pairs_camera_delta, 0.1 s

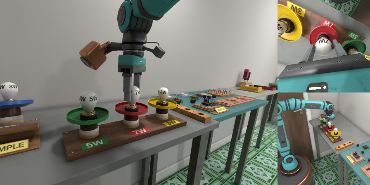R -21 8 447, -5 98 21, -36 18 -92, 60. Camera 978, 5 -98 -21

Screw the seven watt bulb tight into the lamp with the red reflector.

position x=+0 y=+0 z=+0 rotation rx=+1.3 ry=-32.3 rz=-6.6
